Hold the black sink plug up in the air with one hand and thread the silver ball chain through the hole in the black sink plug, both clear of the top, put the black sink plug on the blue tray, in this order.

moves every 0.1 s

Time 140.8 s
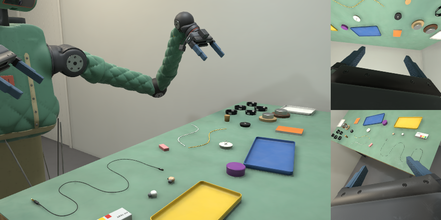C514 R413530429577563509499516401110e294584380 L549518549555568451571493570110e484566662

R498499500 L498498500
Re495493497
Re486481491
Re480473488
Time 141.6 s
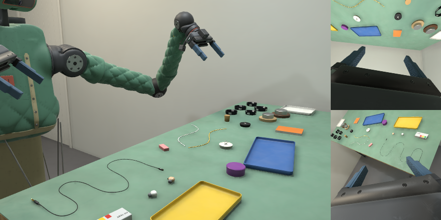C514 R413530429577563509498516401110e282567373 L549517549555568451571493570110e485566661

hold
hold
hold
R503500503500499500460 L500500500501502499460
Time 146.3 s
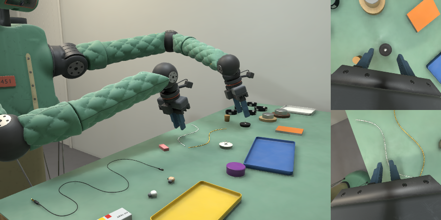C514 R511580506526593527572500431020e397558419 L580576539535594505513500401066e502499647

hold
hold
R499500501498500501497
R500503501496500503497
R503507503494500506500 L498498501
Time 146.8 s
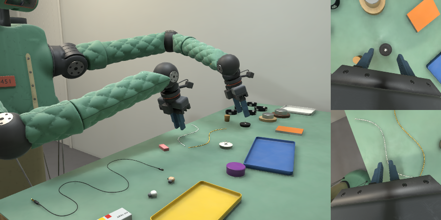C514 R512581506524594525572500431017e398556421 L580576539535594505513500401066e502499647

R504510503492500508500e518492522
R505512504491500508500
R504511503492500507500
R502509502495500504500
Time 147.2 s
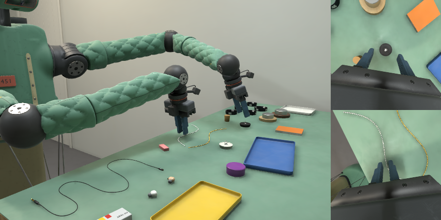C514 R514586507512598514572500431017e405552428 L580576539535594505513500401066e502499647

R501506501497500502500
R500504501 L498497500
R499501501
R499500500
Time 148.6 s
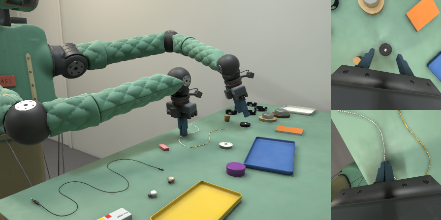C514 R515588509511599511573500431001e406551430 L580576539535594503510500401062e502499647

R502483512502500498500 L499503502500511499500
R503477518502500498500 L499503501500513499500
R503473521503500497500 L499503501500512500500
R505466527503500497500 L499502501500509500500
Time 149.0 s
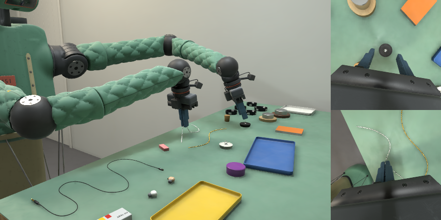C514 R517579516514598514573500431001e409548434 L580579540535594498493500400062e500504651

R506464528503500496500 L498501501500506500500
R506462531504500496500e515490524
R506461531504500496500e514489524 L498498501
R506460531504499496500e514487525 Le504495492
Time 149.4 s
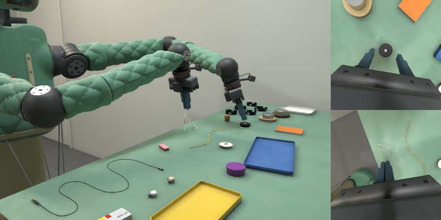C514 R520564528519596519572500431001e414542441 L580580540535594496487500401062e500506652

R507460529504500496500
R506462523504500497500e511480519
R506464513503500497500e507469509
R505463502502500497500e505470505
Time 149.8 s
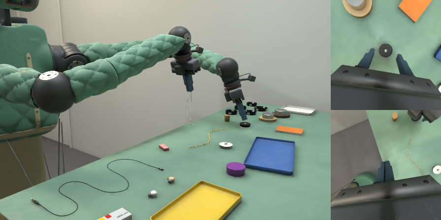C514 R524548538523594524573500431001e418532446 L580580540535594496487500401062e500506652

R505465493502500498500e504479505
R505468483502500499500
R505469474501500499500
R504470466
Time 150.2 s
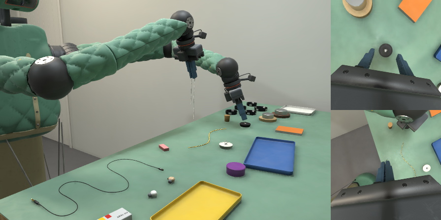C514 R526535531525593526573500431001e417523443 L580580540535594496487500401062e500507652

R504471462
R505470458
R504471459
R504472460
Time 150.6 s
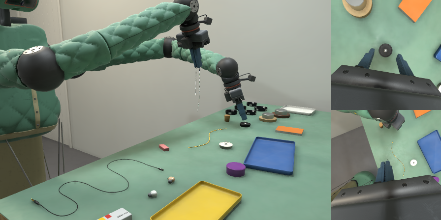C514 R529523514525593527573500431001e414516437 L580579540535594496487500401062e500507652

R504471459
R504471460e497479497
R504470458e493472494
R504471460
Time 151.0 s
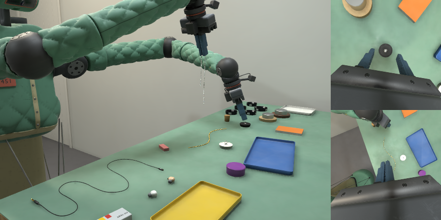C514 R531511497525593527573500431001e410507432 L580580540535594496487500401062e500507652

R504471459
R504473461
R504472461
R503475466
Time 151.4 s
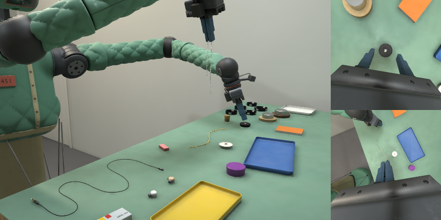C514 R534500479525593527573500431001e408498430 L580580540535594496487500401062e500507652

R502478471
R501482476
R501486482
R500490488
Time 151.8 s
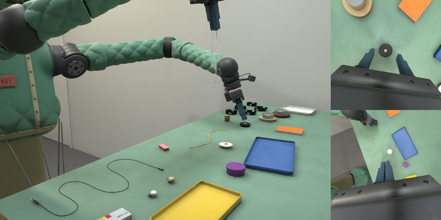C514 R535492468525593527573500431001e407492431 L580580540535594496487500401062e500507652

R499494493
R498496497
hold
R498498500
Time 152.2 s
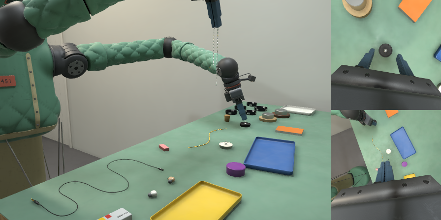C514 R535491466525593527573500431001e407491431 L580580540535594496487500401062e500507652

R498499500500499500500
hold
hold
hold
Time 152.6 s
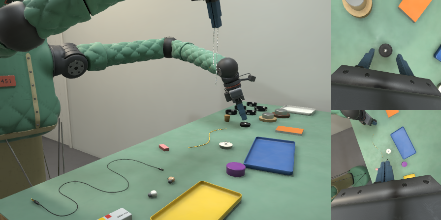C514 R535491466525593527573500432001e407491431 L580580540535594496487500401062e500507652

hold
R497498501
hold
hold
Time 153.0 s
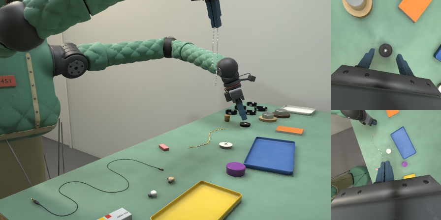C514 R535491466525593527573500432001e407491431 L580580540535594496487500401062e500507652

hold
hold
hold
hold
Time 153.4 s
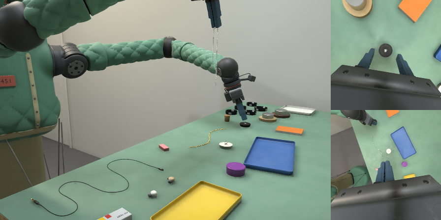C514 R535491466525593527573500432001e407491431 L580580540535594496487500401062e500507652

hold
hold
hold
hold
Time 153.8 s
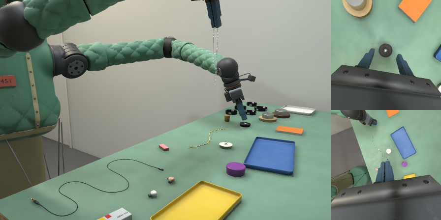C514 R535491466525593527573500432001e407491431 L580580540535594496487500401062e500507652

hold
L500501501500500500492
L501504501
L502508501
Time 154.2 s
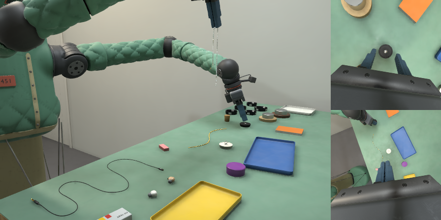C514 R535491466525593527573500432001e407491431 L581581540535594496487500401054e500506651

L503511500
L503512500
L503509500
L502506501
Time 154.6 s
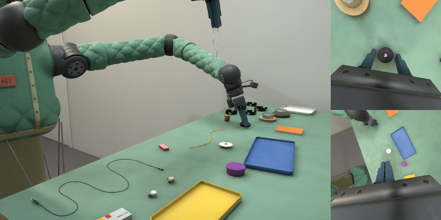C514 R535491466525593527573500432001e407491431 L583587539535594496487500401054e502504649

L500502501
hold
hold
L498498501500500500484
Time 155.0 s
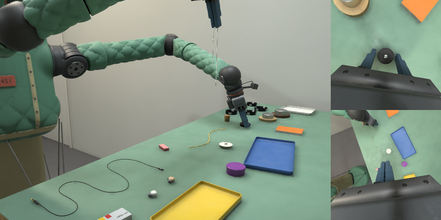C514 R535491466525593527573500432001e407491431 L583588539535594496487500401054e502503648

hold
hold
hold
hold
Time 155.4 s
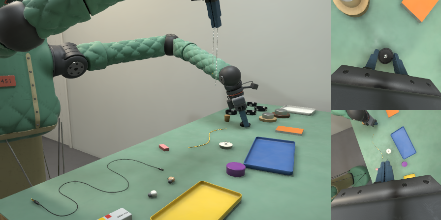C514 R535491466525593527573500432001e407491431 L583588539535594496487500401040e502503648

hold
hold
L499494501
L498489500499499502500
L495484497498498504500
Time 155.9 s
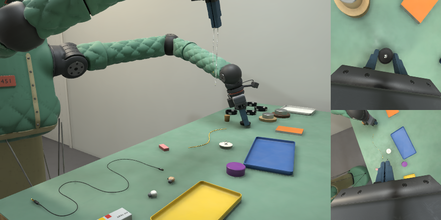C514 R535491466525593527573500432001e407491431 L583585539533594495489499401040e502503648

L492481493498496507500
L487481487497495511500
L484483480495494513500e509479477
L481486476494493515500e510482475
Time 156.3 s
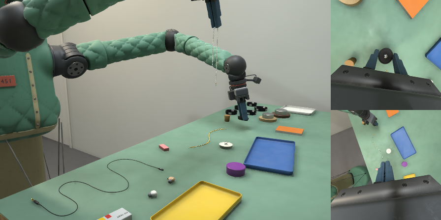C514 R535491466525593527573500432001e407491431 L578579532518598492497492400040e503498644

L479488474494492517500
L479488474494492516500
L479488473493492516500
L479488474493493516500
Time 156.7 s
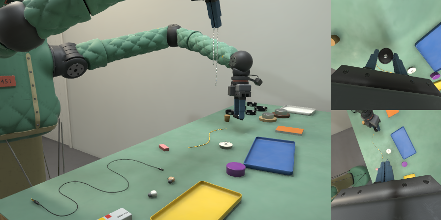C514 R535491466525593527573500432001e407491431 L570575521495599483512484402040e506492636

L479487473493493517500
L479488472494492517500
L480488473494492516500
L479487473493493516500
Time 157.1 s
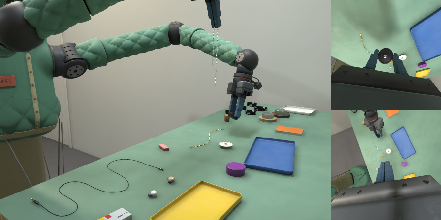C514 R535491466525593527573500432001e407491431 L561570509475593473527480406040e508489629

L479486473493492517500
L479486472493492517500e509505480
L480486472493492516500e509507481
L480486472493492516500
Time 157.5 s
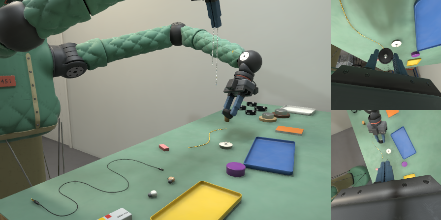C514 R535491466525593527573500432001e407491431 L553565497457581461543480412040e511490624

L480485472494492516500
L480484472494493516500
L480481470493493517500e506495477
L480481471493492517500
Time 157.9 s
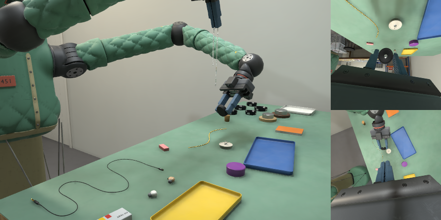C514 R535491466525593527573500432001e407491431 L545559484444565449557485419040e512489619

L480479470493492516500
L481481471494492516500e505499481
L481481471494492516500e506497477
L482482473494493514500e506501480
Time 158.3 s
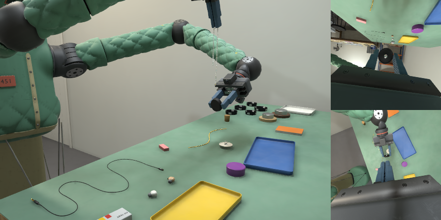C514 R535491466525593527573500432001e407491431 L537551471437546437568493427040e513487614

L485485478495494512500e505502483
L489488484496496509500e504500484
L493491491497497506500e503498486
L496495496e503501489
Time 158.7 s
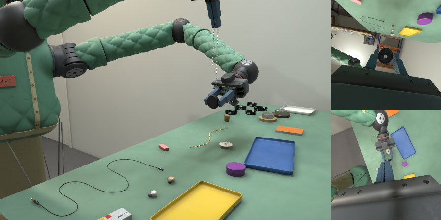C514 R535491466525593527573500432001e407491431 L534548465437535431573498432040e514486611

hold
hold
L499498501
hold
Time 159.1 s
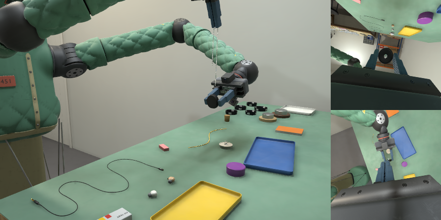C514 R535491466525593527573500432001e407491431 L534548465437535431573498432040e514486611

hold
hold
hold
hold
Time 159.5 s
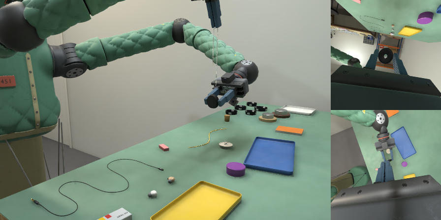C514 R535491466525593527573500432001e407491431 L534548465436535431573498432040e514486611

hold
hold
hold
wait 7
L498496500
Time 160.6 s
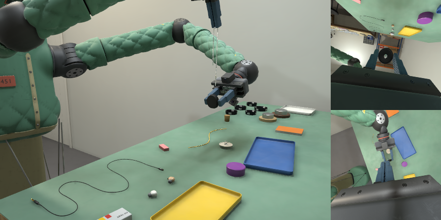C514 R535491466525593527573500432001e407491431 L534548465436535431573498432040e514486611

L498494500
L498491501
L498489501
L499487501
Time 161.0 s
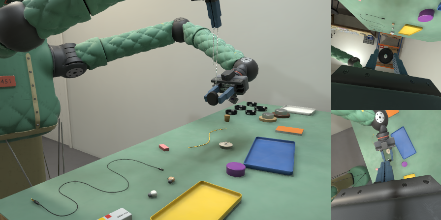C514 R535491466525593527573500432001e407491431 L534545465437535431573498432040e513485611

L499485500
L499483500
L498484500
L498487501
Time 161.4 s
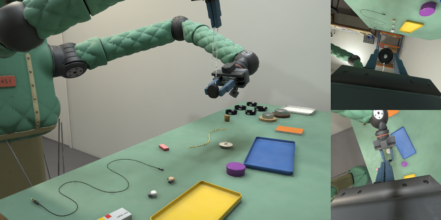C514 R535491466525593527573500432001e407491431 L534539465437535431573498432040e513483612

L498491501
L499494500
hold
hold
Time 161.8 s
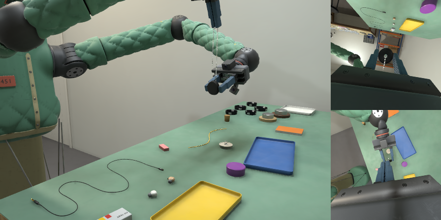C514 R535491466525593527573500432001e407491431 L534537465437535431573498432040e512483612

hold
hold
hold
hold
